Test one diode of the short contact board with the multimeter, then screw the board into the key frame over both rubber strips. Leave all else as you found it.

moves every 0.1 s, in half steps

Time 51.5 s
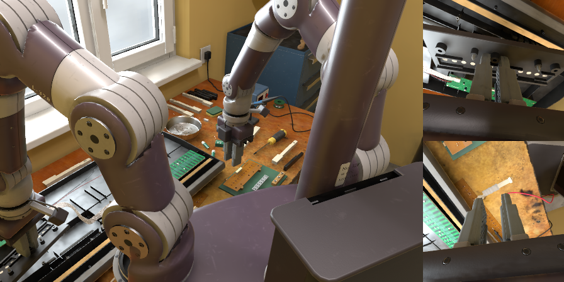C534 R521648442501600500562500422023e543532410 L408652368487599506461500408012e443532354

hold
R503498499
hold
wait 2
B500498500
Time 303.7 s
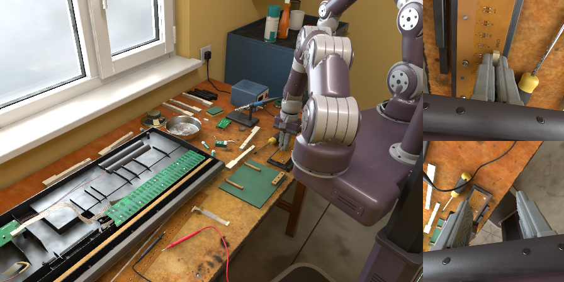C534 R608629556500600500600500508060e627529505 L578689519500600500420500559007e575575480

L494470504
L495472502
L496478500
L498486499
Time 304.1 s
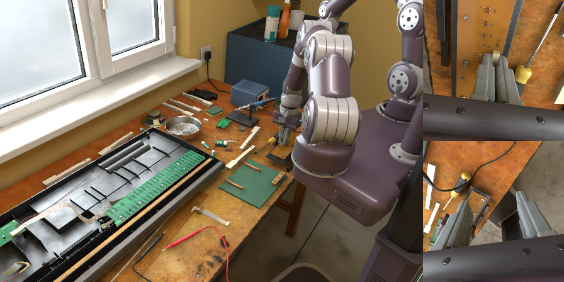C534 R608629556500600500600500508060e627529505 L577684520500600500420500559007e574571480

L499492497
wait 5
L499498497
hold
hold
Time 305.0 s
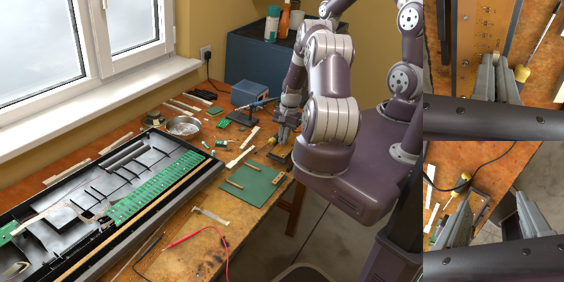C534 R608629556500600500600500508060e627529504 L577683520500600500420500559007e574570479

L499496497
hold
L494492493
L485486484
L466480469
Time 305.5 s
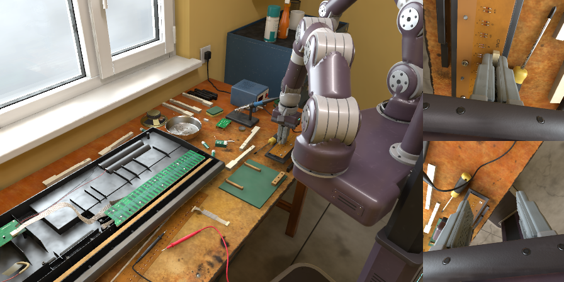C534 R608629556500600500600500508060e627529505 L575682519500600500420500559007e573569479

L445478453
L429480439500502500500
L420488430
L415494426
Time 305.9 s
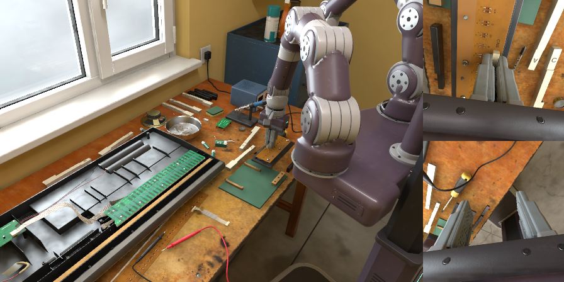C534 R608629556500600500600500508060e627529505 L560679506500600501420500560007e564561474

L412496422
L413498425
L413500425
L422506431
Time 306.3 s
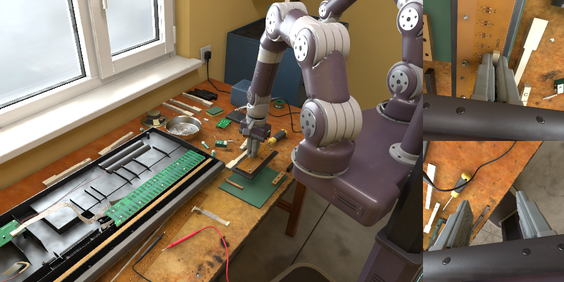C534 R608629556500600500600500508060e627529505 L542680491500600501420500560007e551558468

L431514440
L449518452
L466516469
L482510483
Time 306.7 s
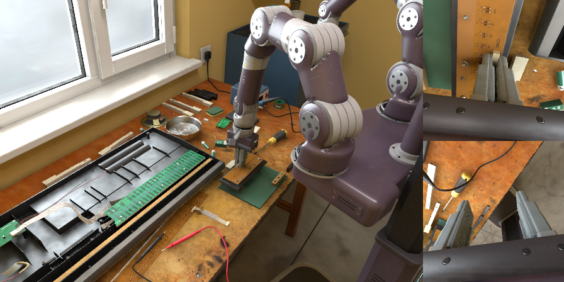C534 R607629556500600500600500508060e627529505 L532683483500600500420500560007e541559465

hold
hold
hold
L501498498
L501500498
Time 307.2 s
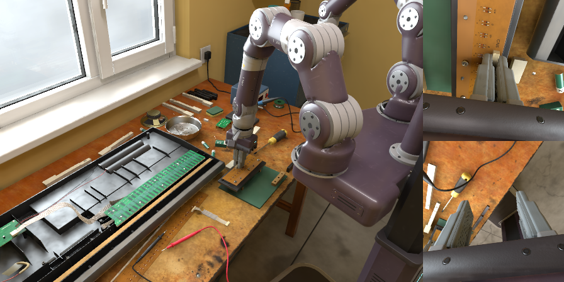C534 R608629556500600500600500508060e627529505 L531684483499600500420500560007e540560465

L501502498
L501504498
L501506498
L502508496
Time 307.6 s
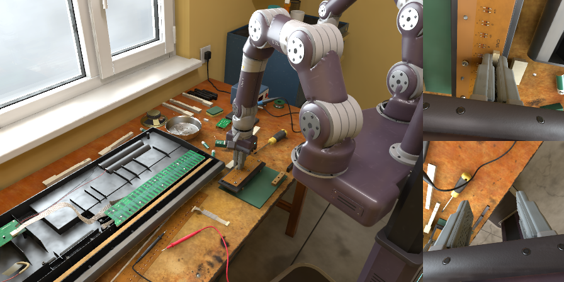C534 R607629556500600500600500508060e627529505 L531685483500600500420500560007e540561465

L502508496
L501506498
L501498498
hold
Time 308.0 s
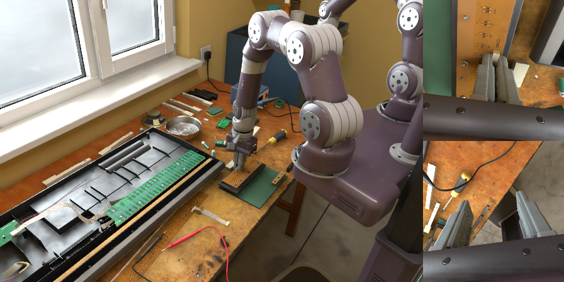C534 R608629556500600500600500508060e627529505 L532686482500600500420500560007e540562465

hold
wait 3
L500498500500500500517
hold
hold
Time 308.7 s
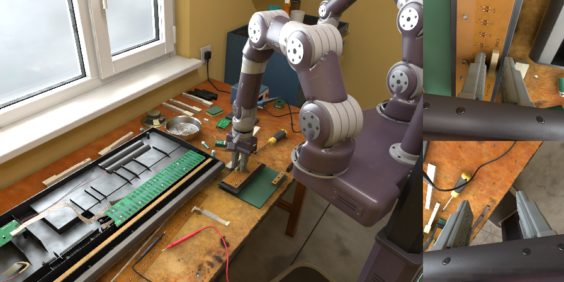C534 R607629556500600500600500508060e627529505 L531686483499600500420500560024e540562466

hold
hold
L499492497
L499484497
L501472498
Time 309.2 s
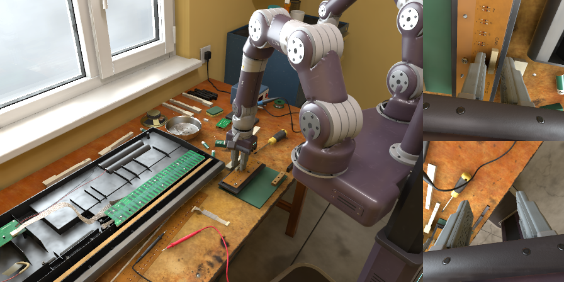C534 R607629556500600500600500508060e627529505 L531684483499600500420500560024e540561465

L501460498
L501464498
L501482498
hold
